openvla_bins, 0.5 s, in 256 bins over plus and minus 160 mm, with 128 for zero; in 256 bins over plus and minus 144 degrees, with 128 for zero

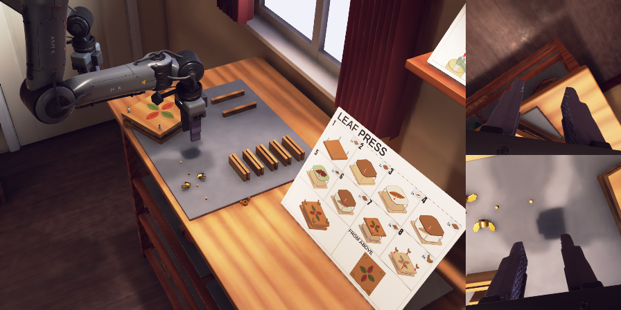R -116 -66 1496, -1 76 65, -49 -57 65, 41. L -440 -223 1663, -1 76 65, 28 -62 73, 46. Base. Camera 1024, 1 -76 -65

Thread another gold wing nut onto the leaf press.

156 185 92 128 137 136 112 128 128 128 128 128 128 124 128 128 128
